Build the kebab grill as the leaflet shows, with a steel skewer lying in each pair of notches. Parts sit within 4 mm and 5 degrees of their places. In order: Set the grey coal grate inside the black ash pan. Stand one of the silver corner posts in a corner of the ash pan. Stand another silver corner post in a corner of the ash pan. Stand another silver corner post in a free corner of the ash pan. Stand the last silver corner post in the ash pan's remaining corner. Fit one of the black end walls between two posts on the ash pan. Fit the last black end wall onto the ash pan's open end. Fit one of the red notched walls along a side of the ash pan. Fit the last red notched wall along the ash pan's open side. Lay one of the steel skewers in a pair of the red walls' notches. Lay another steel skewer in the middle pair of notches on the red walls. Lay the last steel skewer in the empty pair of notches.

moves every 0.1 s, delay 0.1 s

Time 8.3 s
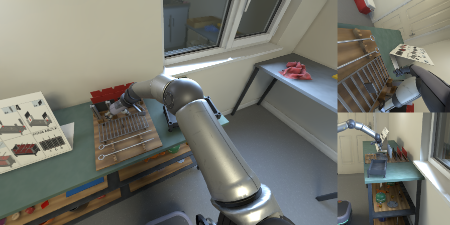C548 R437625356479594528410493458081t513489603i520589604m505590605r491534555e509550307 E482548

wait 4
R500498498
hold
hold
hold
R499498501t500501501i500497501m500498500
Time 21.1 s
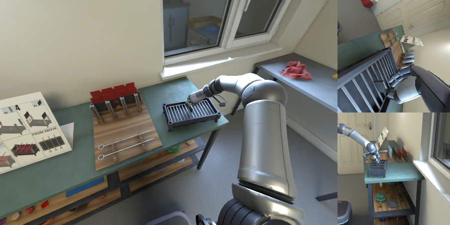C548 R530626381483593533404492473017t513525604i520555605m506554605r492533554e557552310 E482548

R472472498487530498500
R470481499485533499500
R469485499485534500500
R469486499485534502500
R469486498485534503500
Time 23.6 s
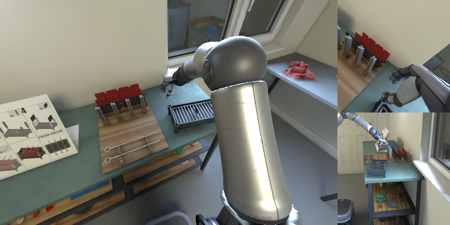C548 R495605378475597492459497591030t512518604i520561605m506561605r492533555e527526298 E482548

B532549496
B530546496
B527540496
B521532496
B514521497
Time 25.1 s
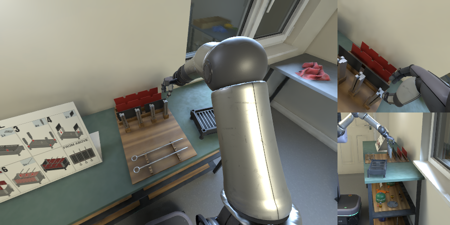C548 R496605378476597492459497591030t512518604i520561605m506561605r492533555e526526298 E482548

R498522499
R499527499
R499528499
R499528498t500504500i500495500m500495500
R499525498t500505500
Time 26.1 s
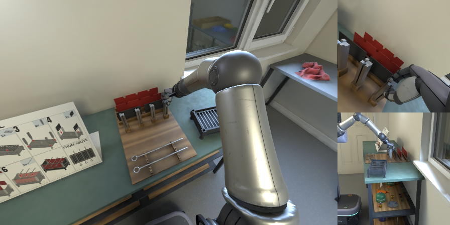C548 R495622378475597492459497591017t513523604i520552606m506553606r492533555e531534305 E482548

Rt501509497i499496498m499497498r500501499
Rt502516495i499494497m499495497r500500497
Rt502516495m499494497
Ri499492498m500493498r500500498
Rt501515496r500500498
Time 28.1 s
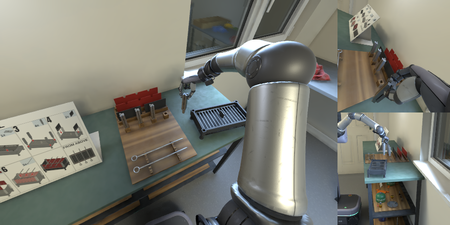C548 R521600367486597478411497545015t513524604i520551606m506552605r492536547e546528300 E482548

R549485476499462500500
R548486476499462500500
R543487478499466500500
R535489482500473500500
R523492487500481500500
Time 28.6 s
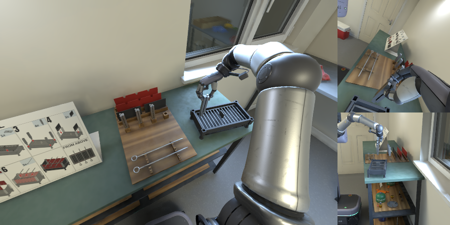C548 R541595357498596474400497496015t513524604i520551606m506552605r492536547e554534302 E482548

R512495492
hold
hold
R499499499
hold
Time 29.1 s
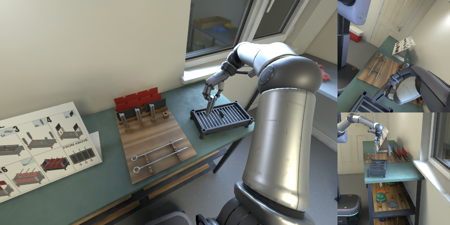C548 R546593355502596474401497483015t513524604i520551606m506552605r492536547e556535303 E482548

B501499501
B508494509
B519486521
B529480531
B531479533
B524483526
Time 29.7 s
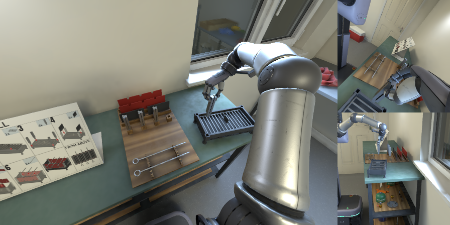C548 R546593356502597474401497483015t513524604i520551606m506552605r492536547e556536305 E482548

B511492512
hold
hold
hold
hold
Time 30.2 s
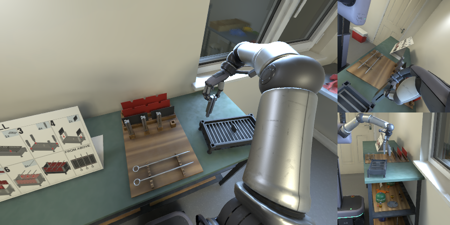C548 R545593355502597474401497483015t513524604i520551606m506552605r492536547e556535303 E482548

hold
hold
hold
hold
hold
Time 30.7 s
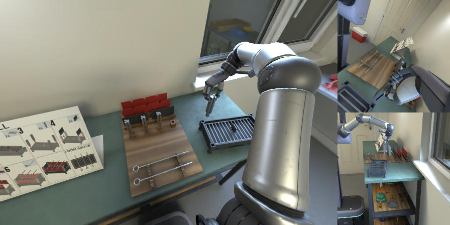C548 R545593355502596474401497483015t513524604i520551606m506552605r492536547e556535303 E482548

hold
R498504503500502500500
R496510507500503501500
R495521510500504501500
R495529510500504501500
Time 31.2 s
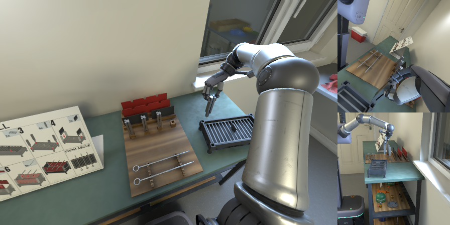C548 R545595356501596474401497485015t513524604i520551606m506552605r492536547e556537304 E482548

R496530507
R498525503500502500500
R498515500
hold
hold
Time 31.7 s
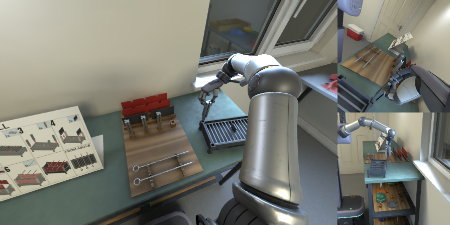C548 R544605359499596473401496488015t513524604i520551606m506552605r492536547e556543307 E482548

hold
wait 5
R500500499
R500502498
R500504498
R499506498
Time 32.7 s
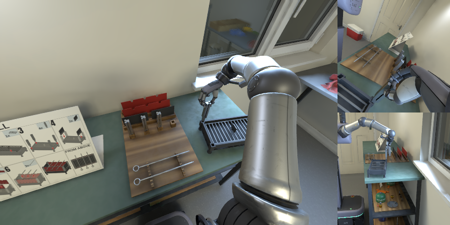C548 R544607359499596473401496489015t513524604i520551606m506552605r492536547e556543308 E482548

R499506498
R499506498
R499506499
R499506499
R499506499
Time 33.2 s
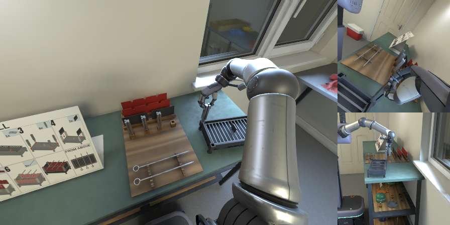C548 R544610359499596473401496489015t513524604i520551606m506552605r492536547e556544308 E482548

R499506499
R499507499
R499507499
R499506499
R499506499
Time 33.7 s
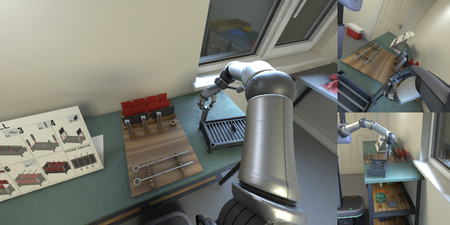C548 R544613359499596473401496489015t513524604i520551606m506552605r492536547e556546309 E482548

R499506498
R500505498
hold
hold
R499500499
hold
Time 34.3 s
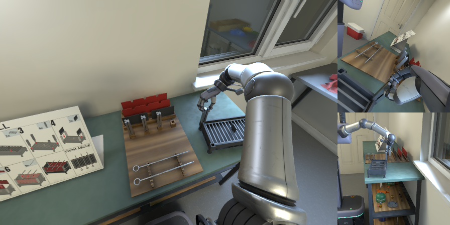C548 R544615359499596473401496489015t513524604i520551606m506552605r492536547e556547309 E482548

hold
Rt501508498i499496499m499497499
Rt499500500i500499500m500500501
Rt500499500i500502500m500501500
Rt500497500i500503500m500503500
Rt500497500i500504500m500504499
Rt500497500
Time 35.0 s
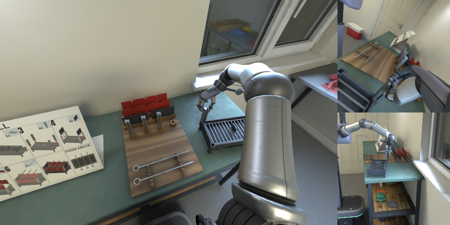C548 R544615359499596473401496489019t513522604i520553606m506554606r492536547e556547309 E482548

Rt500499500i500504500m500503500r500499503
Rr500499504
R499490499t500499500i500504499m500503500r500499505
R500474499r500499505
R495459498501500500500t500498500m500503500
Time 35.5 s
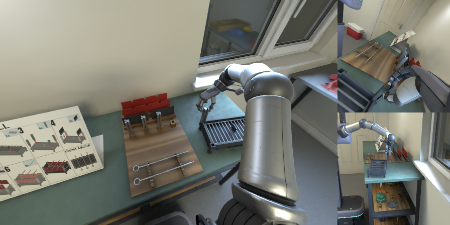C548 R544615359499596473401496489026t512520604i520559606m506558605r492534551e556547309 E482548

R485448497503499500500r500500503
R469453496505497501500e486468487
R451468495508494501500r500500501
R437484495511493501500
R429494495513492502500
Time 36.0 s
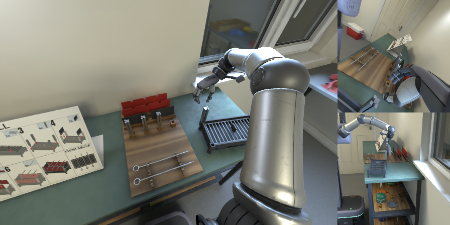C548 R536598359499598478401496486030t512518604i520560605m506561605r492534555e552536305 E482548

R427498494513492502500
R427500493513492503500
R428501493513492503500e471488494
R430500494513492503500e471491495
R438500495511493503500e473494496
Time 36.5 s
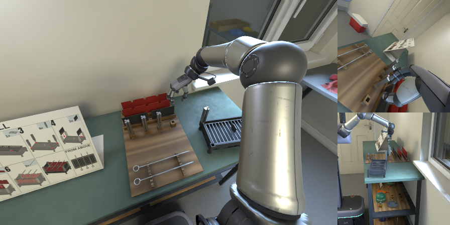C548 R507597357498600496404497474030t512518604i520560605m506561605r492534556e542528301 E482548

R450500495509494503500
R467500496
R482500497503498501500
hold
R497499499
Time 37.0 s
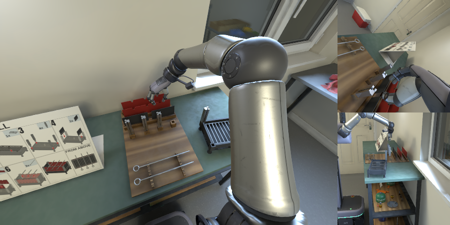C548 R488598356495600507406497466030t512518604i520560605m506561605r492534556e534526300 E482548

hold
hold
R500511499
R500524499501501501500
R499533499
R499534500
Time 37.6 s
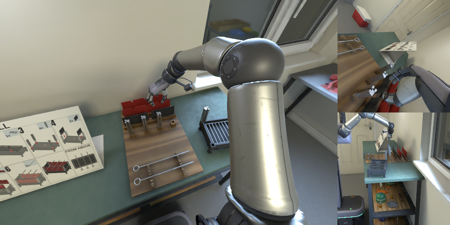C548 R487601356494600507406497466030t512518604i520560605m506561605r492534556e534527301 E482548

R499524499
hold
hold
hold
hold
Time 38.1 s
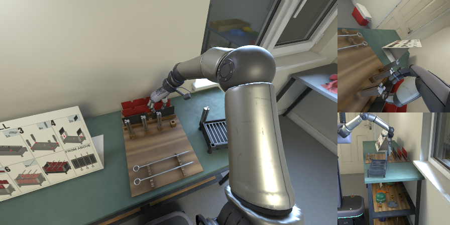C548 R487610356493599508406496466030t512518604i520560605m506561605r492534556e534531303 E482548

hold
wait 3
R500506499500500499500
R500513499
R500520499
R499524499t500504500i500497500m500495500
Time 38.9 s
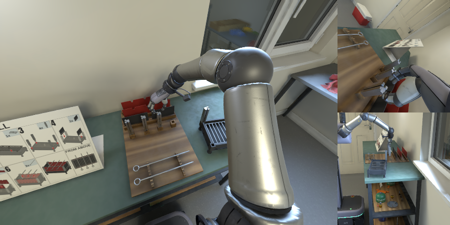C548 R487613356494600508406497467030t512518604i520560605m506561605r492534556e534532304 E482548

R499524499i500496500
R499521499t500504500m500495500
R500514499t500504500i500496500m500494499
Ri500496500m500495500
Rt500503500i500496500m500495500
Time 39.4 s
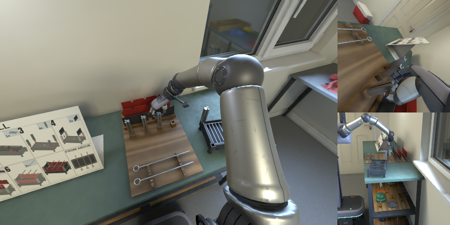C548 R487621356494600508406497467019t513523604i520556605m506554605r492534556e534536307 E482548

Rt500499500i500496500m500501500
Rt500503499i499500500m500498499
Rt501509498i499498499m499496498r500500498
Rt502515496i499495498m499493497
Rt501515496i499494498m499493497r500500497
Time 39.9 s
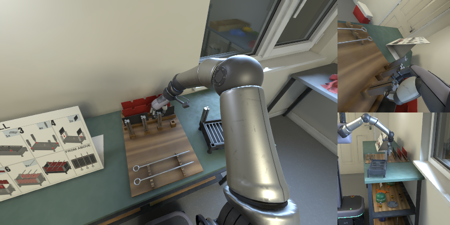C548 R487622356494600508406497467016t513524604i520554605m505553605r492534555e534537307 E482548

Ri499493498m500492497
Rr500500498
R499495499r500500498
R499488499r500500498
R499478498e497488492
R499470498500501500500r500500498
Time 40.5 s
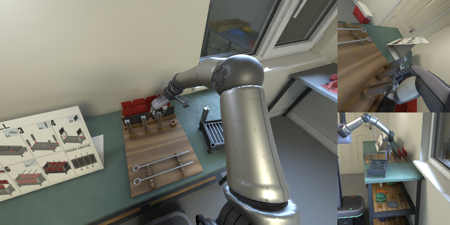C548 R487620356494600508406497467015t513525604i520553605m506552605r492534551e534536307 E482548

R505462501500500500500
R515457507499498499500
R530455516500495499500r500501498
R545459525500492500500
R550466527500491500500
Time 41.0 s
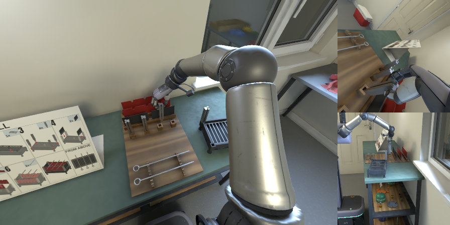C548 R492606358495600507406497465015t513525604i520553605m506552605r492534549e536531303 E482548

R545475524500492500500
R532483516500495499500r500501499
R517490508
hold
hold
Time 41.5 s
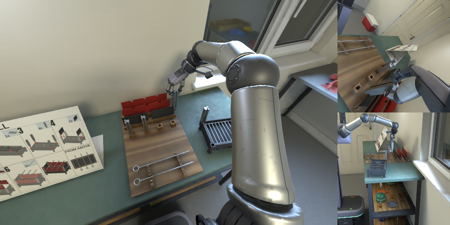C548 R507596367494600507410497456015t513525604i520553605m506552605r492536547e541536306 E482548

hold
hold
B500497498
B499488492
B498475484
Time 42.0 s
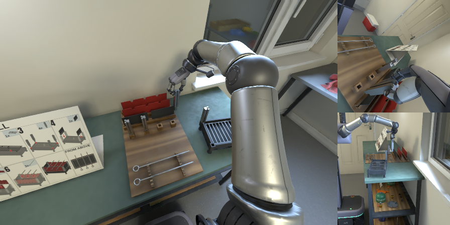C548 R508595368494600507410498456015t513525604i520553605m506552605r492536547e541536307 E482548

B497463476
B496453470
B495445465
B494439461
B494437459
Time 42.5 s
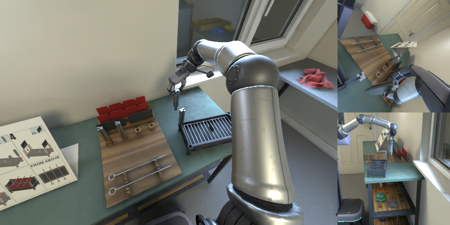C548 R508596368494600507410498456015t513525604i520553605m506552605r492536547e541536307 E482548

B494439460
B495442462
B495448466
Rt500514495 B496457471
B497467478
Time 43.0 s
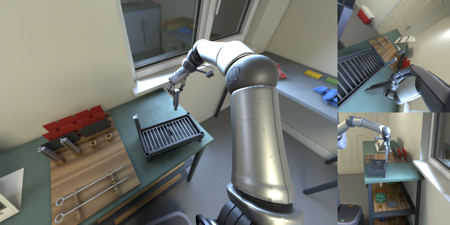C548 R508596368494600507410497456015t513525604i520553605m506552605r492536547e540536306 E482548

B499479486
hold
hold
hold
hold
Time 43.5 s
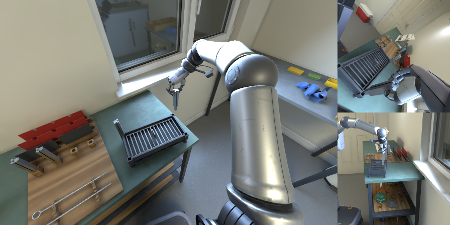C548 R507596368494600507410498456015t512525604i520553605m506552605r492536547e540536306 E482548

hold
hold
hold
hold
R495508502500497501500
